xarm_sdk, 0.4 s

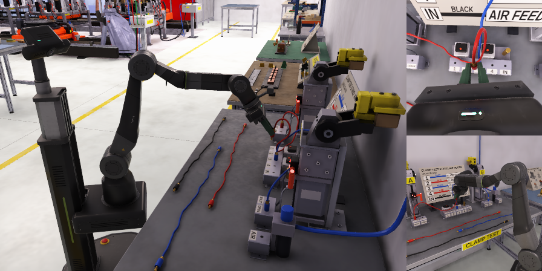R 681 -146 1012, 57 -17 -81, -28 -96 0, 15. Base. Camera 249 -1300 1548, 13 90 -42, 99 -14 -1
arm.set_servo_cartesian([681.2, -146.2, 1011.5, 179.9, -36.2, -16.0])
arm.set_gripper_position(112)
base.move(0.0, 0.0, 0.0)

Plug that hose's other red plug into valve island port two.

arm.set_servo_cartesian([713.6, -121.9, 956.9, 180.0, -44.8, -21.8])
arm.set_gripper_position(2)
base.move(0.0, -0.2, 0.0)
